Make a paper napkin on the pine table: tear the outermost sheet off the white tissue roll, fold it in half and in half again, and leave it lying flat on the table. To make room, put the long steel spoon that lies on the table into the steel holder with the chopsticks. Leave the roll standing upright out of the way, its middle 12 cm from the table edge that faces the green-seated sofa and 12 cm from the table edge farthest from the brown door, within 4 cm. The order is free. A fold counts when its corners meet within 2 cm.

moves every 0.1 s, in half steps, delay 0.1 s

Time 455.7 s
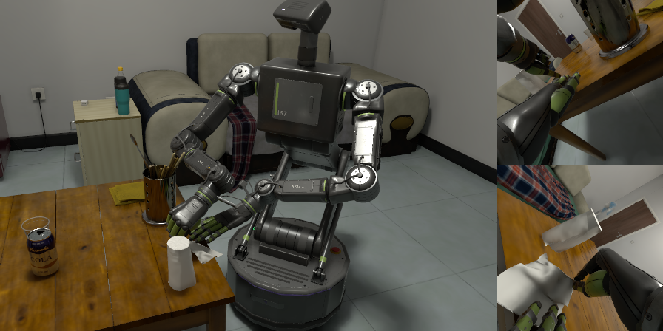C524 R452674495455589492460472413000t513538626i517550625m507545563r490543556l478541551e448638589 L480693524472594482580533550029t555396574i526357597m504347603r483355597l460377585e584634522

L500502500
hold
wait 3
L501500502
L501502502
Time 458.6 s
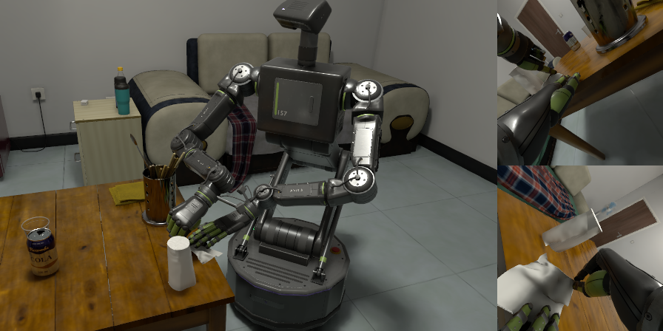C524 R452674495455589492460472413000t513538626i517550625m507545563r490543556l478541551e448638589 L480698524472594482580533550030t555396574i526356596m504345600r483354597l460377585e584637524

Lm500505505
Lm501505506r500502502
L503504501m501505506
Lm501506506
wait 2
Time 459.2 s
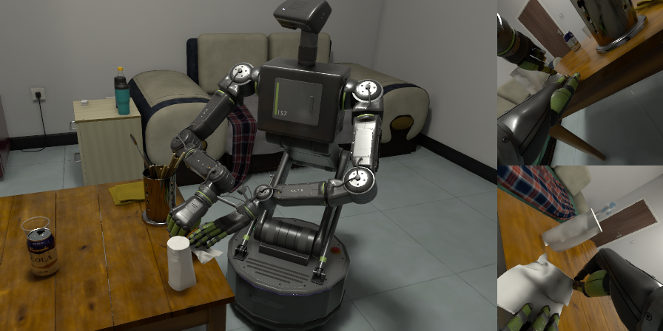C524 R452674495455589492460472413000t513538626i517550625m507545563r490543556l478541551e448638589 L480698523472594482580533550030t555396574i527356596m504345600r482355597l460377585e584637524

Lm501506507
hold
L503506501
Lm500507507
hold
Lm500507508
L504504502r499501502
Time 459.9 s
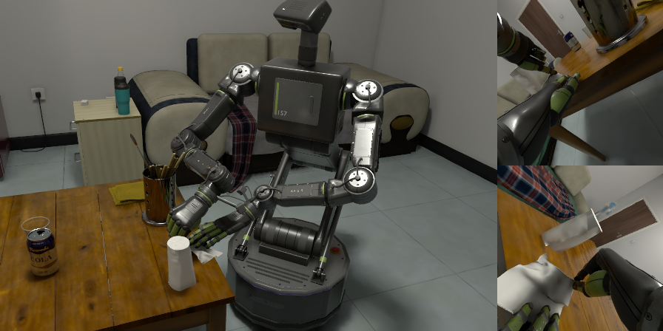C524 R452674495455589492460472413000t513538626i517550625m507545563r490543556l478541551e448638589 L480698523472594482580534550030t555396574i527356597m504346600r483355597l460377585e584637524

Lm500508508
hold
Lm501508508
Lr500501500
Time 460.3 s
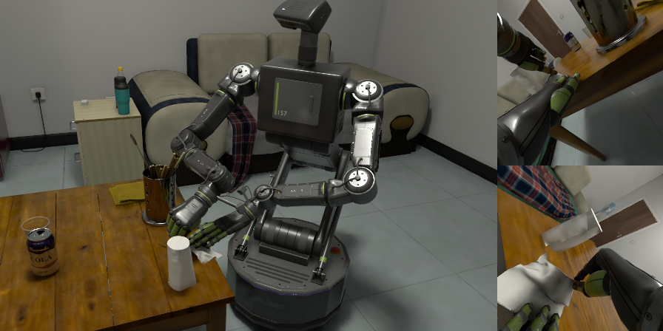C524 R452674495455589492460472413000t513538626i517550625m507545563r490543556l478541551e448638589 L480698523472594482580534550030t555396574i526357597m504346601r482355598l460377585e584637524

Lm501508509r500500499
Lr500501500
hold
R500502500502502499500 Lr500500501
